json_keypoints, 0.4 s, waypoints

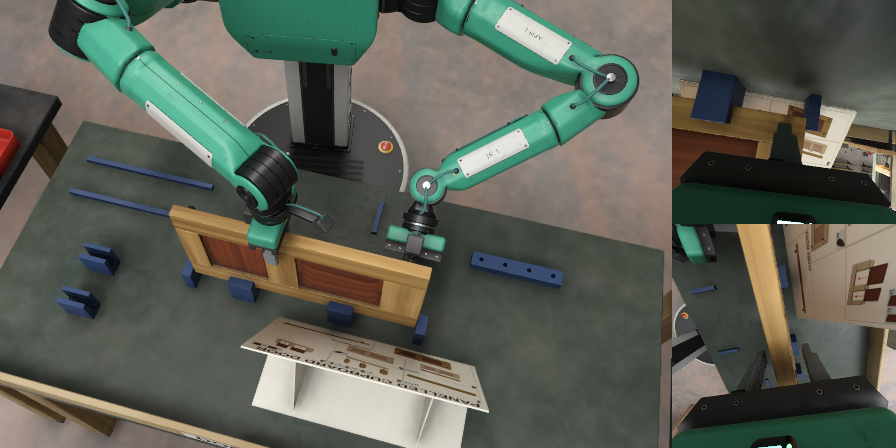R 635 30 250, 1 0 -100, 99 -16 1, 51. L 628 259 73, 87 -14 -47, 16 99 0, 0. Base. Camera 1111 186 1244, -47 -5 -88, -11 99 -1
{"right": {"points": [633.5, 29.9, 370.3, 599.4, 35.7, 249.9, 669.9, 23.9, 250.6]}, "left": {"points": [524.0, 276.2, 130.1, 630.0, 268.8, 73.3, 626.7, 249.1, 73.4]}, "base": [0.0, 0.0, 0.000]}

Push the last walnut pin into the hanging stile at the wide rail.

{"right": {"points": [633.8, 30.0, 375.2, 599.6, 35.8, 254.8, 670.2, 24.0, 255.5]}, "left": {"points": [524.1, 276.1, 129.4, 633.8, 288.9, 73.7, 624.1, 229.7, 73.3]}, "base": [-0.2, 0.0, 0.001]}
